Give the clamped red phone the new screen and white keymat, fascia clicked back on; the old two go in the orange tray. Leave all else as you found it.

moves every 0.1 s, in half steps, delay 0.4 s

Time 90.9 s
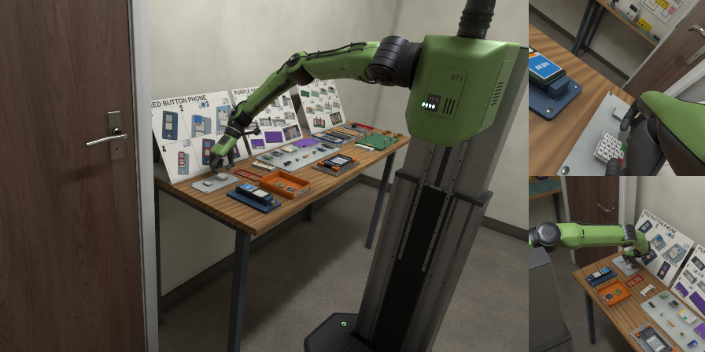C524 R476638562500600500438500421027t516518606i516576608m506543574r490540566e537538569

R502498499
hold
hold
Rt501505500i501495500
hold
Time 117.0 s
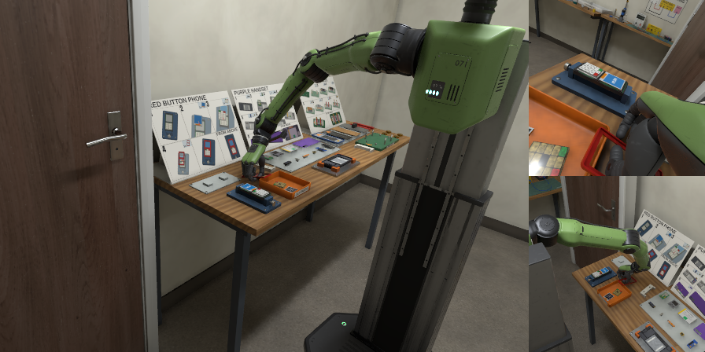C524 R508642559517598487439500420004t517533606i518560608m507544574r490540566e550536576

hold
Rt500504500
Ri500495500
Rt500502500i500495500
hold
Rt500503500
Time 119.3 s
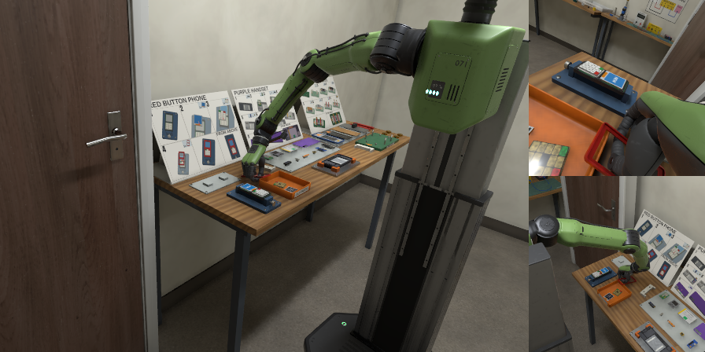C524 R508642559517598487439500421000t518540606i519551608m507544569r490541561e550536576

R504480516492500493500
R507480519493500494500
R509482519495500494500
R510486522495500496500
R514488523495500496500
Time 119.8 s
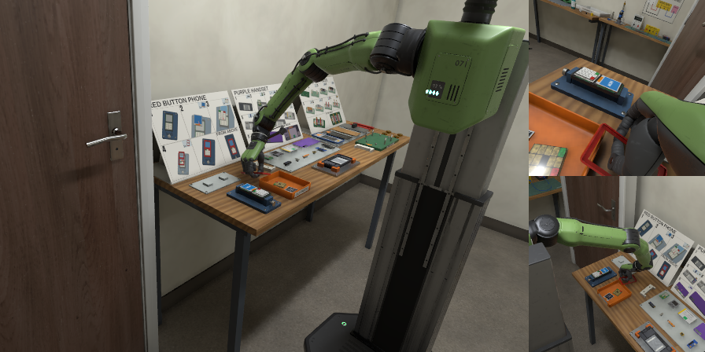C524 R507639561521596483439499421000t518540606i519551608m507544569r490541561e549535575

R516490523
R518494524
R519498522
R517500520499500502500
R514500515
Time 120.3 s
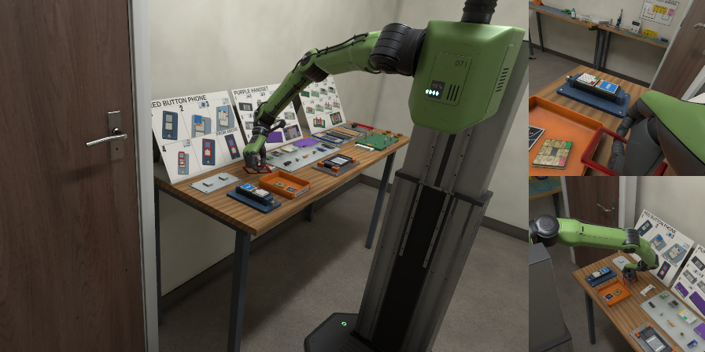C524 R510634567525594478439498421000t518540606i520550607m507544568r490541561e550536576

R511502512499500502500
R508502507
hold
Ri500498499
hold
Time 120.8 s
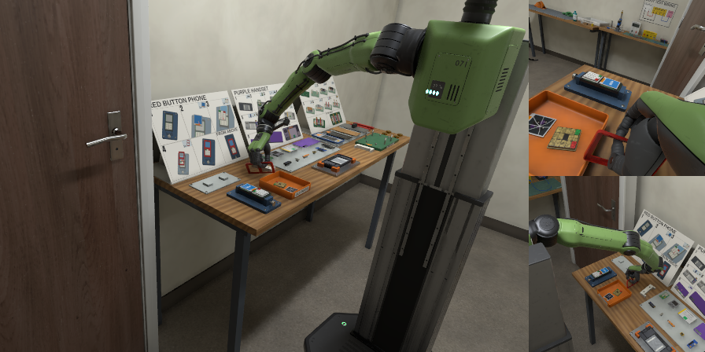C524 R514634572525594477439497421000t518540606i520550607m507544568r490541561e552537577

hold
R498500499499500502500
R498500501499500504500
R493500504498500508500
R488500505497500512500
R486500506494502515500
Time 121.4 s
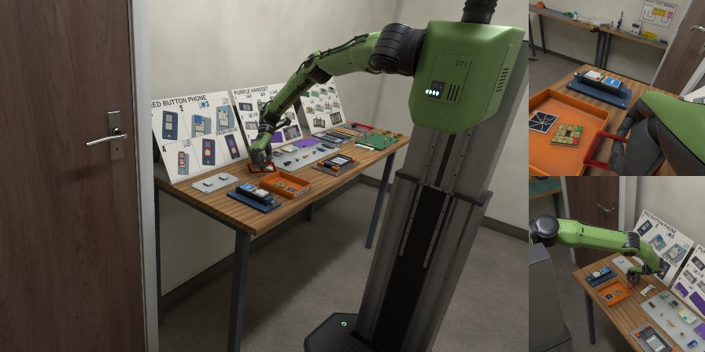C524 R515634573524594477439497421000t518540606i519550607m507544568r490541561e553537577

R484500506491502518500
R485502502490502520500
R485504500490502520500
R486506498491502522500
R488508497491502522500
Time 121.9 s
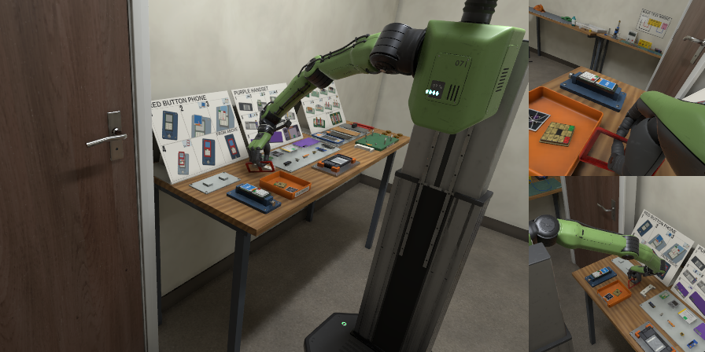C524 R512634574515595473439488422000t518540606i519550607m507544568r490541561e554541576

R492510498492504521500
R494510498495504517500
R497510497498504514500
R497508497499502510500
R498506499
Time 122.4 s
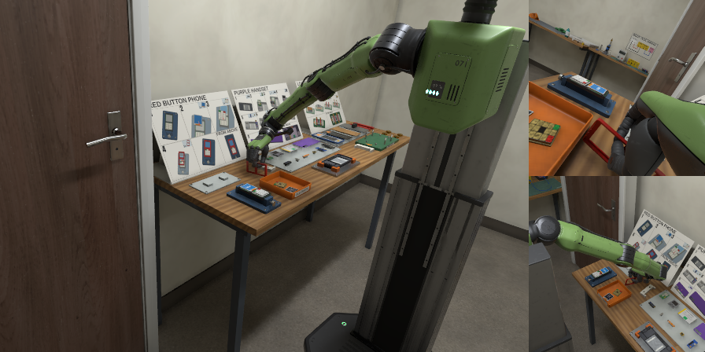C524 R507635574496594465442469425000t518540606i519550608m507544568r490541561e557551573

hold
hold
R500500500500500500500
hold
hold
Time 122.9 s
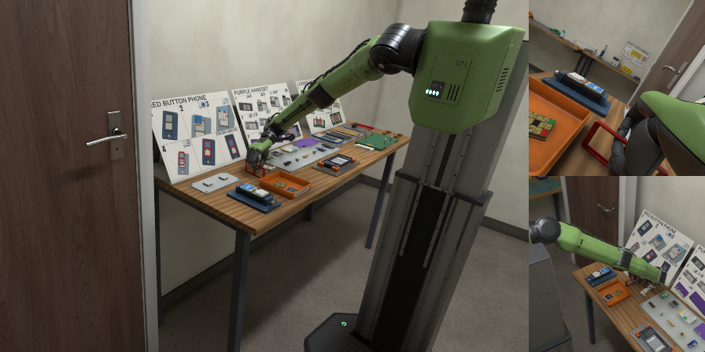C524 R506638573487592463443463427000t518540606i519550608m507544568r490541561e558557569

R502502501
hold
R501502502501500502500
R503502503
R505502506
R507500506500502500500
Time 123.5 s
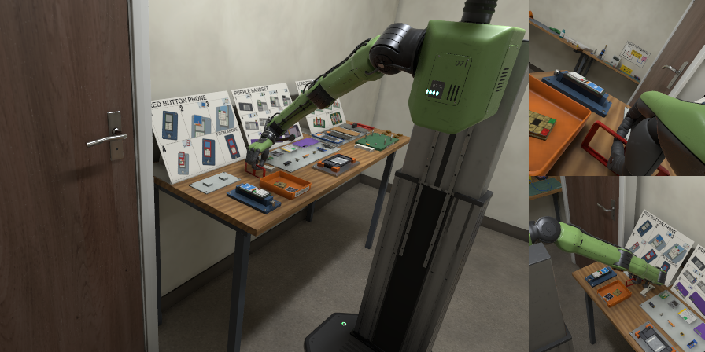C524 R506638573487592463443463427000t518540606i519550607m507544568r490541561e558557569

R507502506501502498500
R506502508503500497500
R507502510505500497500
R508504509504500499500
R506504508504500499500
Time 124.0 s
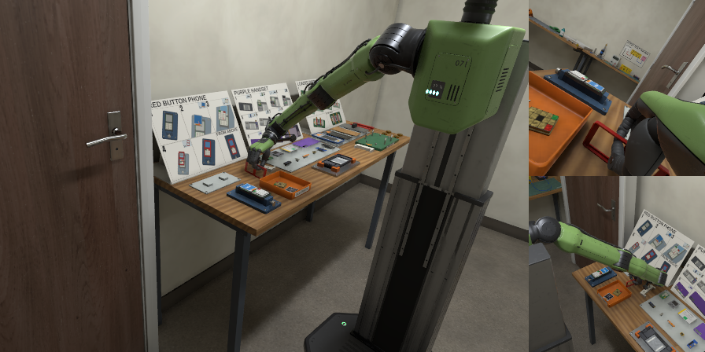C524 R507638575485592464443463427000t518540606i519550607m507544568r490541561e558558569

R507504506505500497500
R505504504503500497500
R503502503
hold
hold
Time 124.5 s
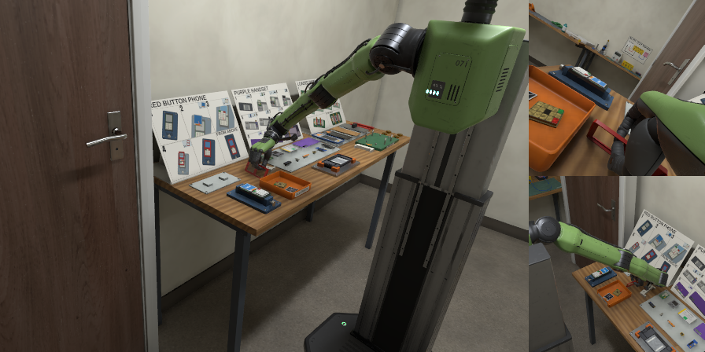C524 R509639577487594468442466425000t518540606i519551608m507544568r490541561e559557570

Ri500499499
Rt500502499
R500500500501500498500
R500502500503500497500
R502504501506500495500
R501504502509500492500
R503506505511500491500
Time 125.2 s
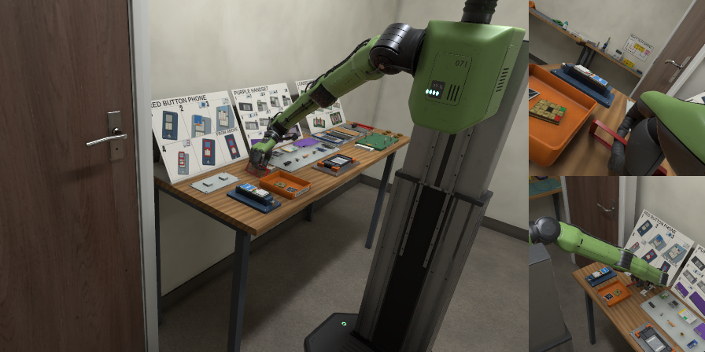C524 R510639578488594469442468425000t517540606i519551608m507544568r490541561e559556571

R502508507514500489500
R504510507516500488500
R505510506515500490500
R505510506515500490500
R502510507517500492500
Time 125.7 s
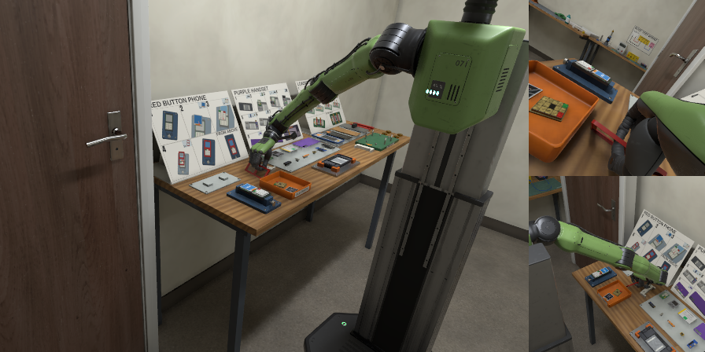C524 R510640579493596474441475423000t517540606i519551608m507544568r490541561e559552573

R500508506514500494500
R499508504512500495500t501503499i501497499
R499506502509500496500
R499504502507500498500
R500502500504500499500
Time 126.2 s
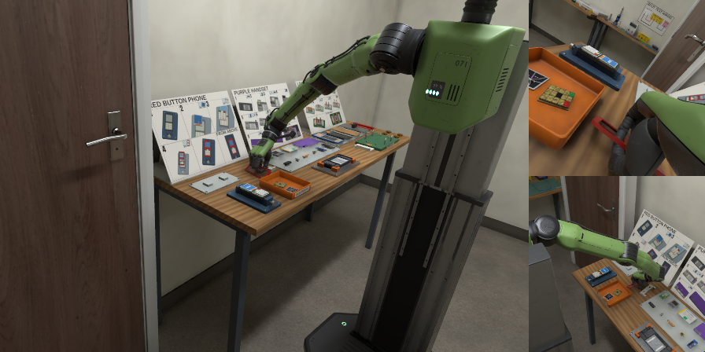C524 R511643581502599488439492421000t517540606i519551608m507544568r490541561e558545576

R500502500
hold
hold
hold
Rt500501499i500500499
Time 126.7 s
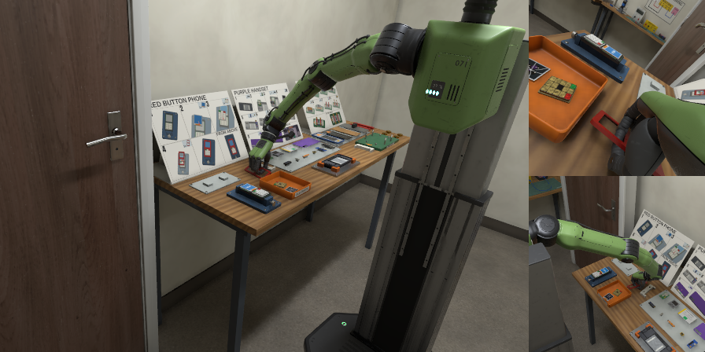C524 R511645582505600496439500421000t518540607i520551608m507544568r490541561e557542577

R500500500502500499500t500495500i499507500m500500502r500499502
R500498500503500497500t500488500i499515500m500500505r500499504
R502498501506500495500t500488499i498516500m500500506r500499505
Rt500489500i498512500
R502498501505500497500
R502498501505500497500
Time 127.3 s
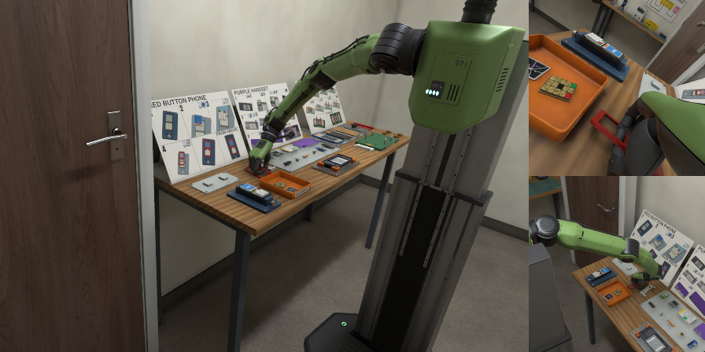C524 R511645582505600497439501421000t517538606i519555608m507544569r490541562e557542577

R502498501505500497500
R502498501505500497500
R502498501505500497500
R502500501503500497500
R500500500503500497500i500499500
